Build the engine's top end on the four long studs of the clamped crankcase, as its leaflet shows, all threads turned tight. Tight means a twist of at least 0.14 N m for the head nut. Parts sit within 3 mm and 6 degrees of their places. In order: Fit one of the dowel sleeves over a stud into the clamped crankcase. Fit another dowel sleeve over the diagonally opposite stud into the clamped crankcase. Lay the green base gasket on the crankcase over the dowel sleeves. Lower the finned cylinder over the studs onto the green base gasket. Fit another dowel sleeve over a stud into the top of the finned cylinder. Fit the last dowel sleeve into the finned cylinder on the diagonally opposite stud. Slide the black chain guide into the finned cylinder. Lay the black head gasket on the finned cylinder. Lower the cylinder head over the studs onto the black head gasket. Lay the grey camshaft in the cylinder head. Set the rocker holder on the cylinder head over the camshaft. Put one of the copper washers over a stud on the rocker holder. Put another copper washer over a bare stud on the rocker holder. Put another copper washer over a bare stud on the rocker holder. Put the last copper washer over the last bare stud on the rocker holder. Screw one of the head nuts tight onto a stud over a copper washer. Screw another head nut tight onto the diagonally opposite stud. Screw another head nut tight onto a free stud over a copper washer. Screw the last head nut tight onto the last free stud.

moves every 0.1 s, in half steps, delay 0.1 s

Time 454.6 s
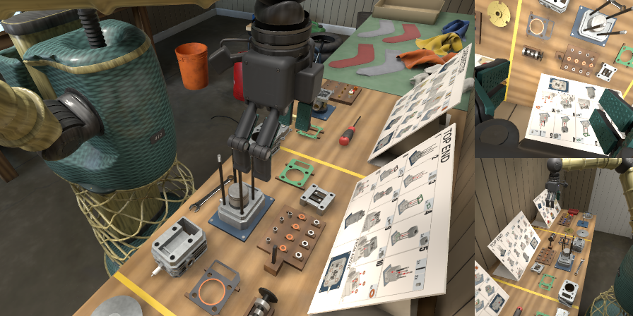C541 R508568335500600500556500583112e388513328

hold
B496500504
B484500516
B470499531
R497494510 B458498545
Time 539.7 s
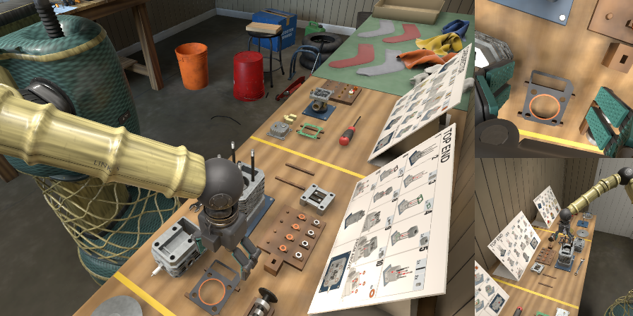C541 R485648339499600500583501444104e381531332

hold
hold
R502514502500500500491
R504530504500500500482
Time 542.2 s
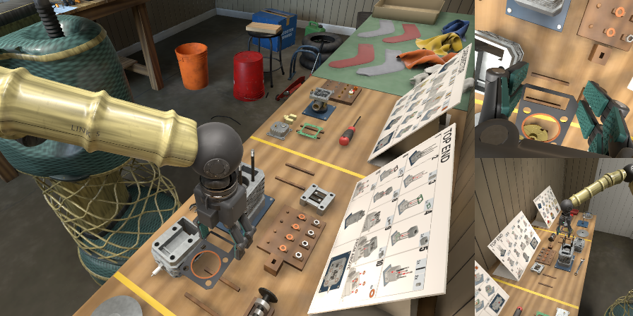C541 R486627341500600500583500444076e375526334

R508380523e483464530
R515392548e498462538
R526424581e519462546
R534460604e537464550
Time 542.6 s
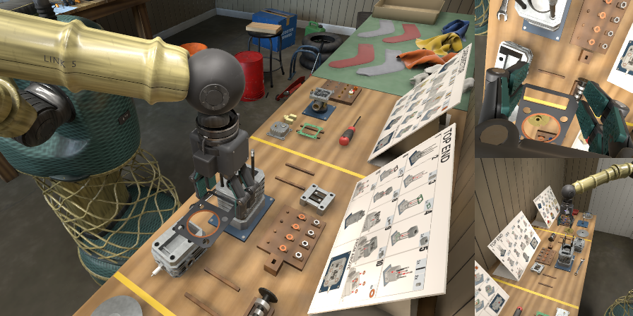C541 R488603348500600500583500444076e371518341

R538486617e547468553
R538496621e551474553
R538500621e553478554
R536500616e553480554
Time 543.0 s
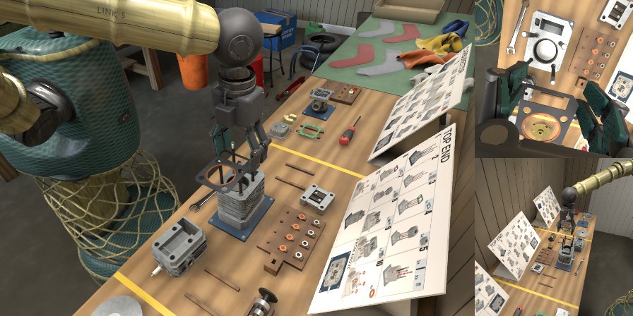C541 R496599373499600500583501444076e380511353

R532504600e546486545
R522508575e537492534
R512516541e522500516
R505522515
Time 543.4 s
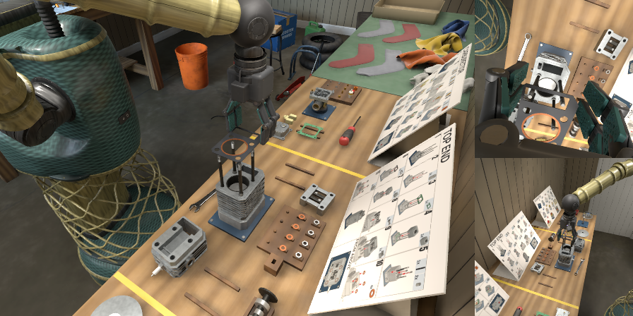C541 R502600393499600500583501444076e390507364

R502518502
R500510500
hold
hold
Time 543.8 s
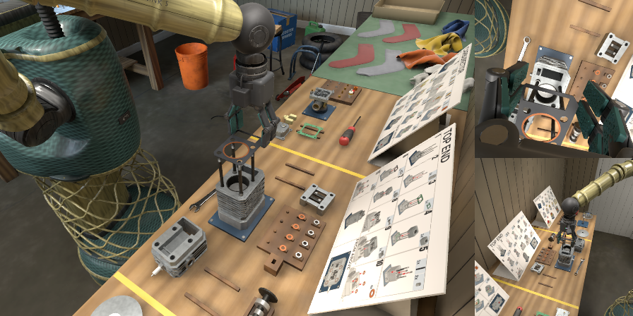C541 R502604393499600500583501444076e392508364

R500500500
hold
R500502500
R500508500
R498516500
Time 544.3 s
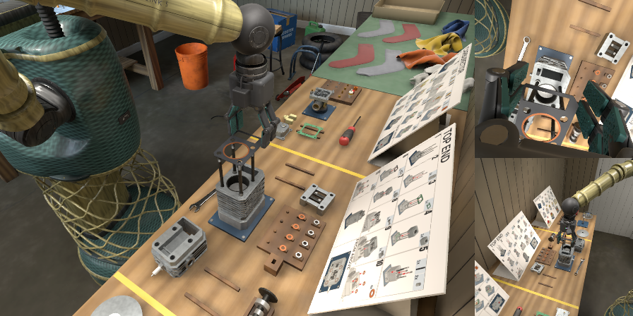C541 R502604393499600500583501444076e392508364

R498530502
R500544502e517510494
R502558500e521516490
R500566498e525516493
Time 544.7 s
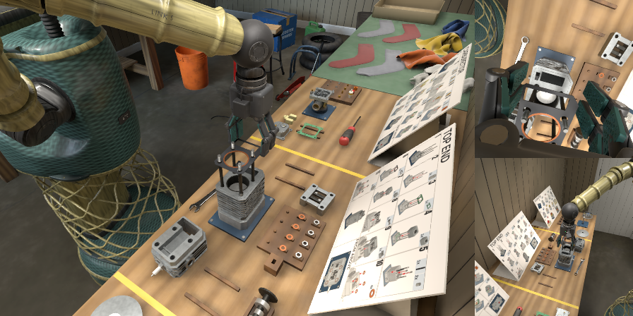C541 R502612393499600500583501444076e394509363

R500566500e525516494
R500556502e522514496
R500540502e516512498
R500524500
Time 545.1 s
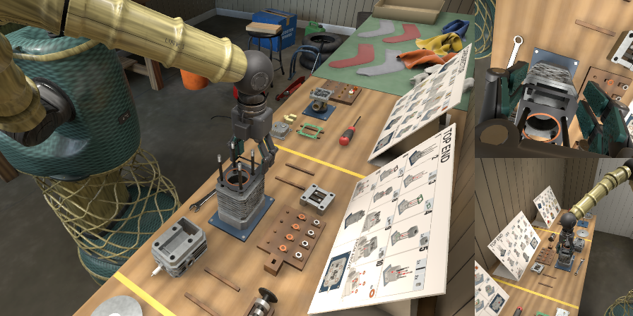C541 R502626393499600500583501444076e399512362

R498510498
R498504498
R500500500
R504500504
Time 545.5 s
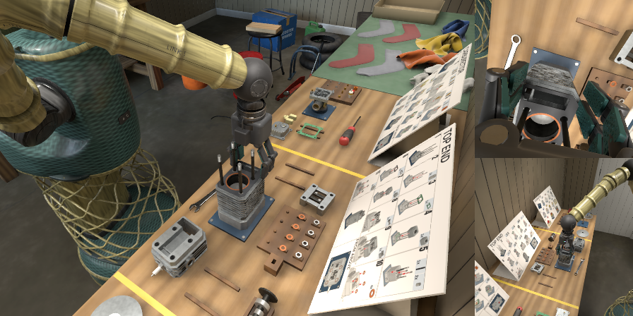C541 R502628393499600500583501444076e400513362

R500500504
R496502502
R498502498
R504500498
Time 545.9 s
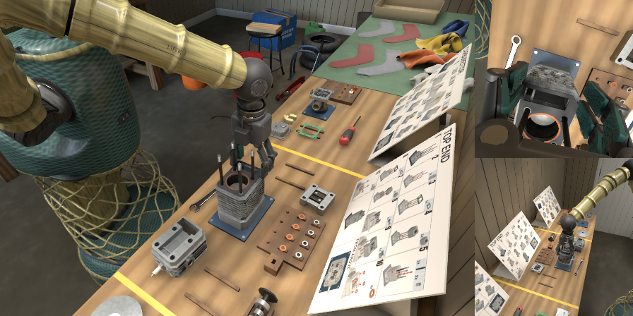C541 R501629393499600500583501444076e401513362

R502500502
R499500506500500500500
R500500502
R500500498
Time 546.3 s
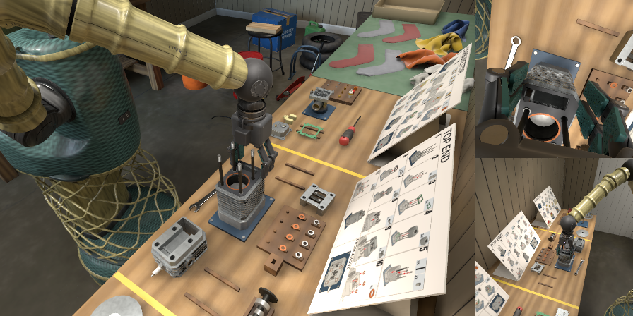C541 R502629394499600500583501444076e401513362

hold
hold
hold
R500500502500500500511
hold
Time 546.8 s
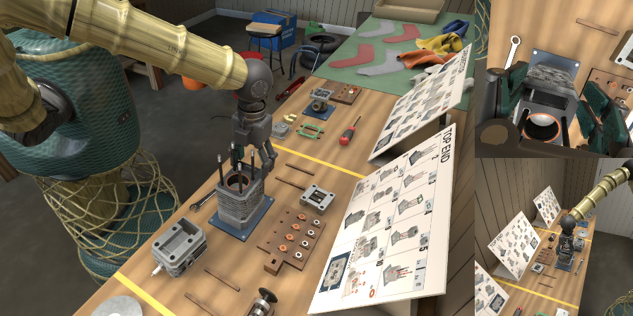C541 R502629393499600501583501444076e401513362

hold
hold
hold
hold
R500480500
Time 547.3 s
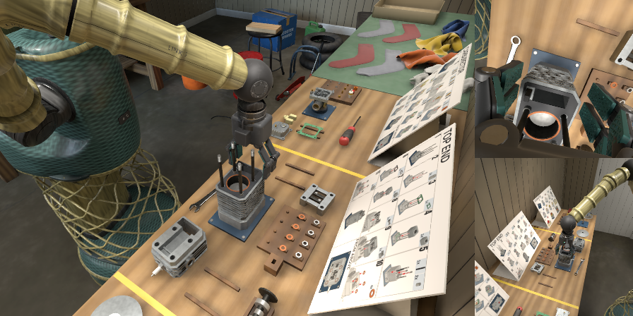C541 R502629393499600501583501444087e401513362

R500456500e482490500
R498424500e472484501
R498400500e463478506
R498384500e459476508
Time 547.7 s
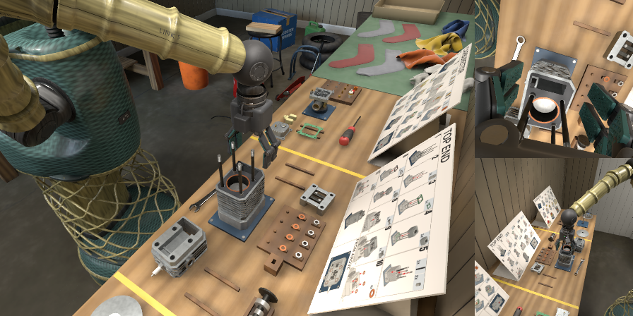C541 R502617393499600501583501444088e397511362

R493380493500500500507e455476507
R469396471500502502500e440478494
R443420450500504502513e422486478
R423460430500506500500e410496461
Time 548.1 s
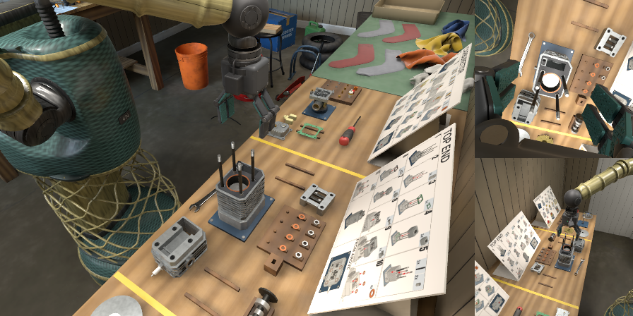C541 R497593389499600501582501443097e386506363

R412498419498506500504e406508452
R414532421498506502500e415516449
R421558428500504502500e429524448
R432582439500504502500e447528452
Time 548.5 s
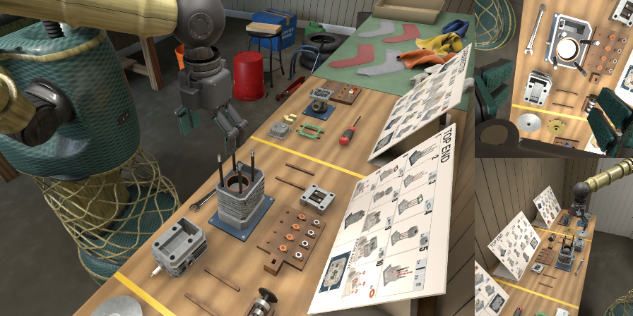C541 R479594372500600500580500440107e366507352

R441596448e460530458
R447604452500504502500e470532461
R448604454e476532461
R450598457498502500500e478532464
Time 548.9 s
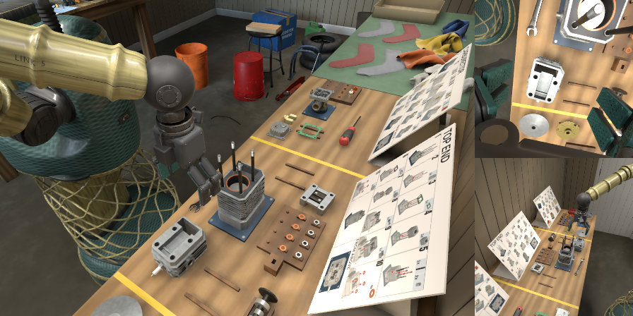C541 R466615360499600501578501438107e356514342

R456590461498504500500e481530468
R465570472e486524476
R476546481e491514485
R487526489
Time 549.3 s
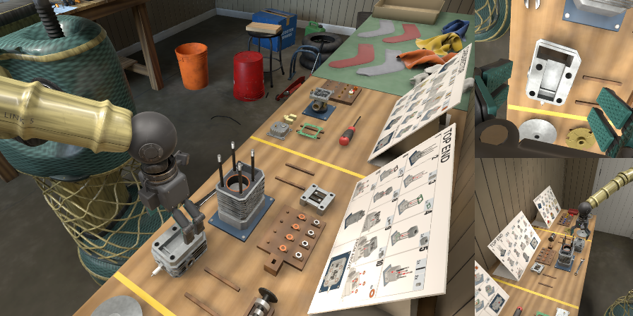C541 R457633352500600500577501436107e352521335

R493514493
hold
hold
hold
R500514502500500500495
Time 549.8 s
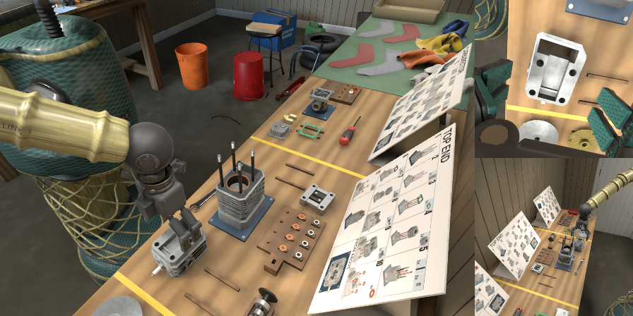C541 R456636351499600500577501436107e351522334

R500530502500500500491
R500540502e517510492
R500542502e517514490
R498536500e515510491
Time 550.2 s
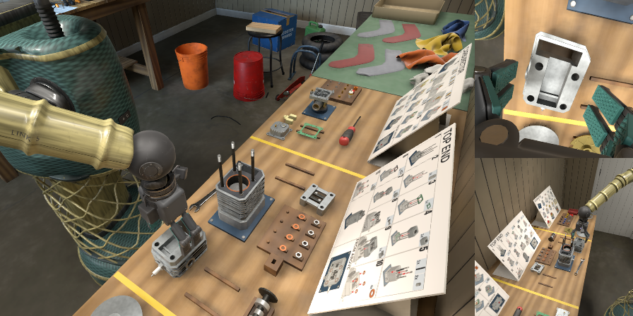C541 R456642351499600500577501436098e354523333

R500526500e513506495
R500512502
R500504502
hold
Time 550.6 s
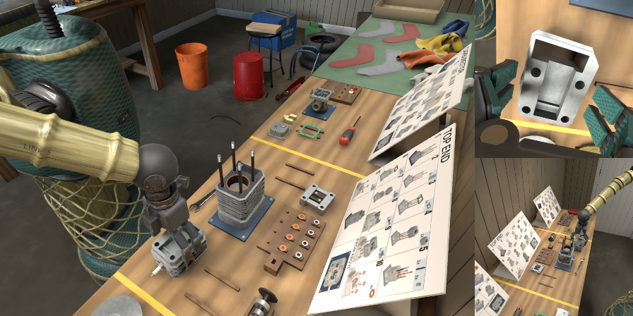C541 R456648351499600500577501436098e357524332

R500500500500500500466
hold
hold
hold
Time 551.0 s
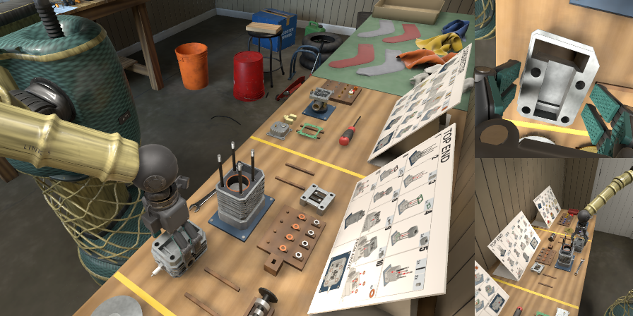C541 R456648351499600500577501436083e357524332

hold
hold
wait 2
R502480502
R502456502e479490506
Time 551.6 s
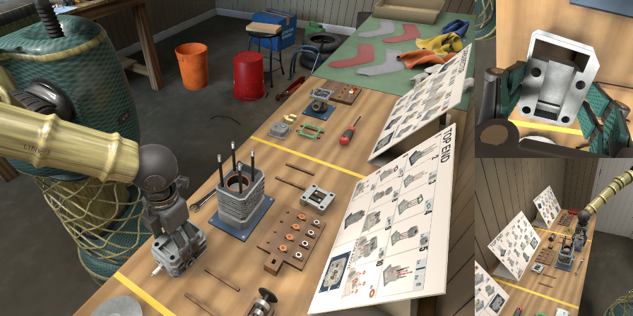C541 R456648351499600500577501436077e357524332

R506422505e467484511
R509392509e464476518
R515384514e471472525
R520386518e481472528
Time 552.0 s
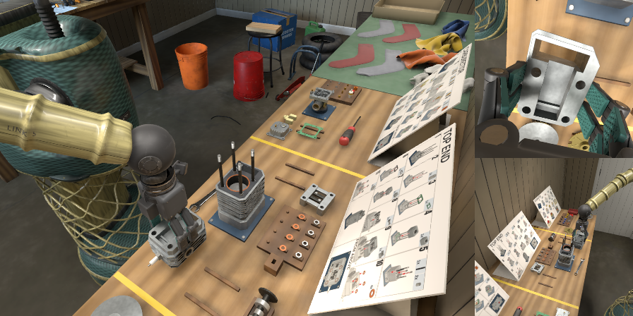C541 R457634351499600500577501436077e351521334

R524388519500498500500e489474529
R524386519e493472527
R524386521498498498500e495472530
R524390523498498498500e499472530
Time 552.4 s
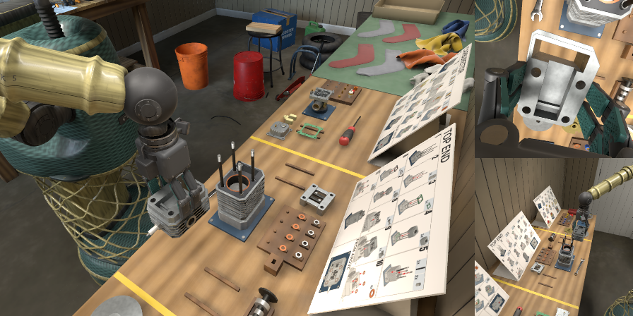C541 R461611355498600501578502437077e348515340

R533396530500496498500e515472534
R546404537500496500500e532470538
R563428549498496500500e556472540
R576454560498494498500e572476542
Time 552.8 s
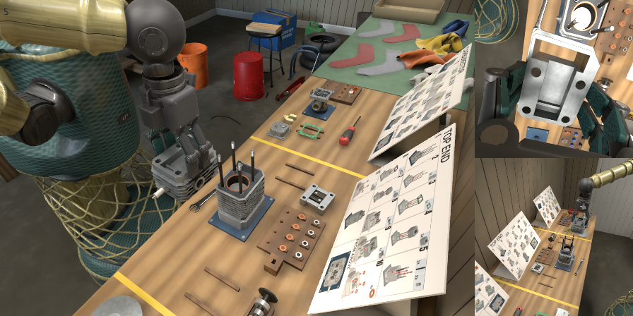C541 R469590361499600501579501439077e352509347

R582480567500492498500e584482541
R582494567500492500500e586488539
R571502556e577494532
R556506544500496498500
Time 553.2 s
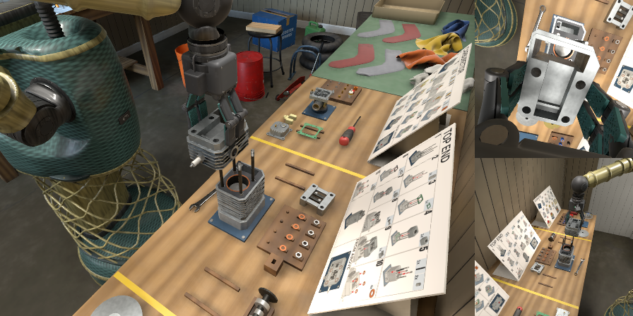C541 R486585375498600500582501443077e369505356

R530510525
R509514509
R498510502
R498502500
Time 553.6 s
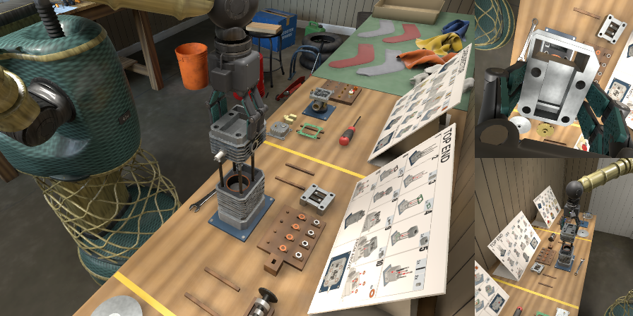C541 R494589381499600500583501445077e378505359

hold
hold
hold
hold
hold
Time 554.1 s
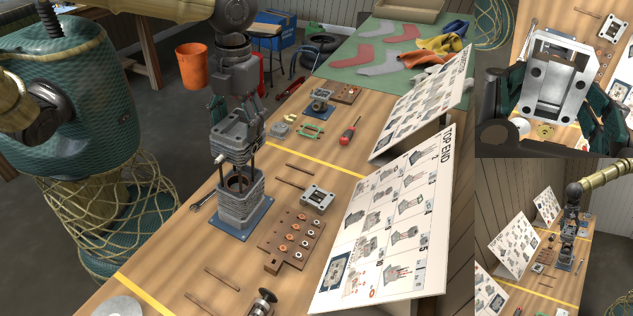C541 R494590381499600500583501445077e378505359

hold
R498492502
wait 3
R500494502
R498498502
R498502502
R498504502
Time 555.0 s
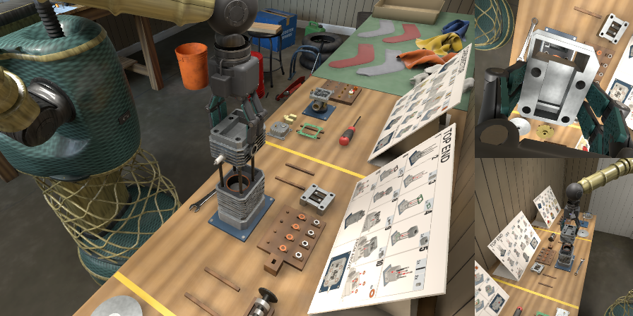C541 R493591381499600500583501445077e378505359

R500504502
R500502502
R498500502
hold
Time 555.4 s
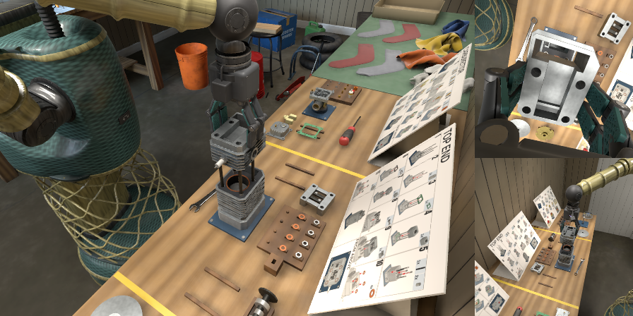C541 R494593381499600500583501445077e379506359

hold
hold
R500508502e505506492
R500528502e511510489
R500546502e515510491
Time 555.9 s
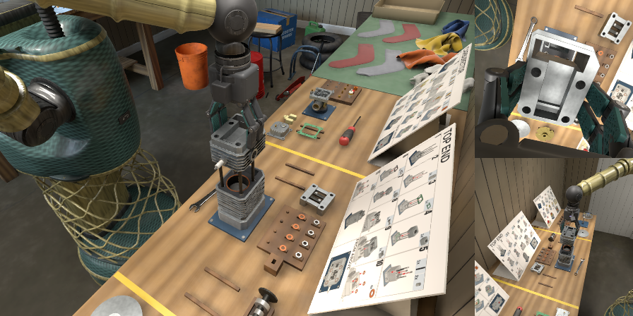C541 R493595381499600500583501445077e379506358

R500552502e517512494
R498554502e519512494
R498550502e519512494
R498538502
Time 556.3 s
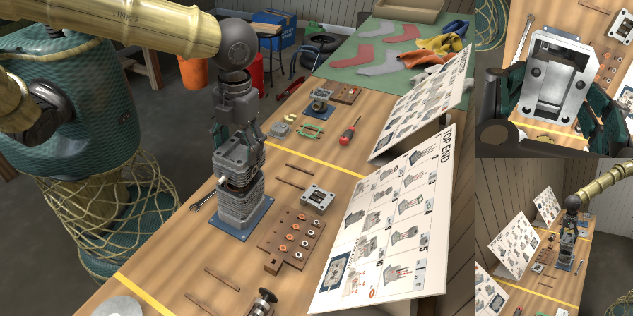C541 R494608381499600500583501445077e383509357

R498526500
R498512502
R498506502
hold
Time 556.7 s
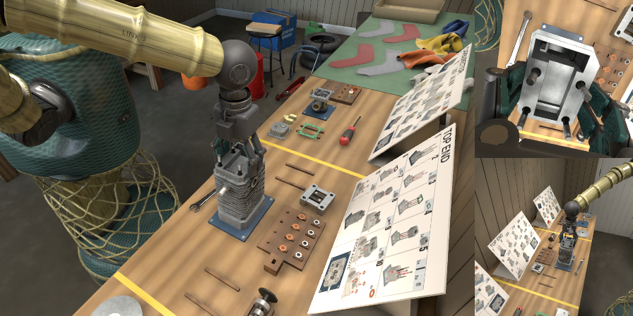C541 R493615381500600500583500445077e385510356

R500508502
hold
hold
R498498502
